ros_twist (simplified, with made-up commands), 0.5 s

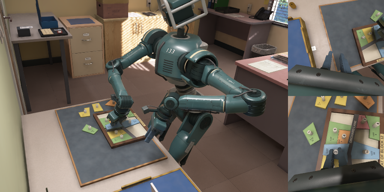R 413 23 68, 9 -49 -86, -94 -34 9, 13. L 360 306 157, 38 -20 -90, -46 -89 0, 24. Base. Camera 787 1065 838, -41 -78 -48, -89 45 4

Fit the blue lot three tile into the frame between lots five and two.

right_twist: {linear: {x: 0.001, y: 0.000, z: -0.014}, angular: {x: 0.00, y: 0.00, z: 0.00}}
right_gripper: {position: 0.007}
left_twist: {linear: {x: 0.000, y: 0.000, z: 0.000}, angular: {x: 0.00, y: 0.00, z: 0.00}}
left_gripper: {position: 0.024}
cmd_vel: {linear: {x: 0.000, y: 0.000}, angular: {z: 0.000}}
